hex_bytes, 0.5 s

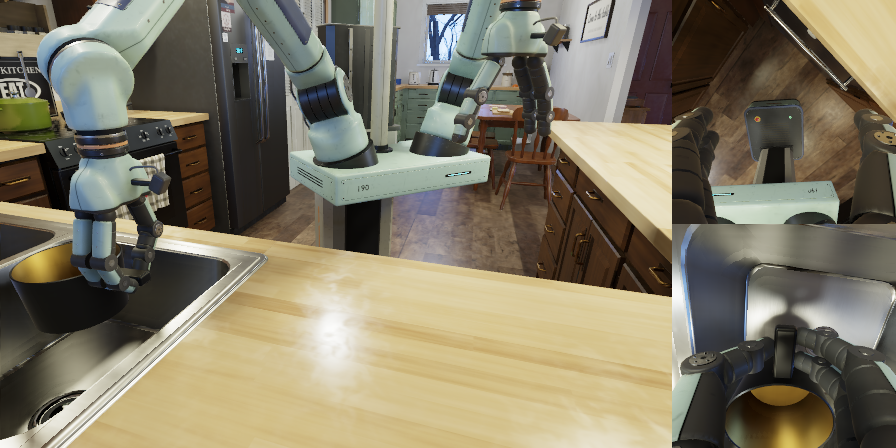R -304 287 531, 0 100 1, -24 1 -97, 18, tips 0 -20 175, 15 20 177, -15 20 177. L 286 101 709, 0 100 0, -89 0 -45, 152, tips 0 92 177, 15 -91 178, -15 -91 178. Camera 1218, 0 37 93, 100 0 0

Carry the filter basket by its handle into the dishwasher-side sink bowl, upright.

7E17FFC06800800800FA6800800800800800800800800800800800800800800800000800800800800800800800800800
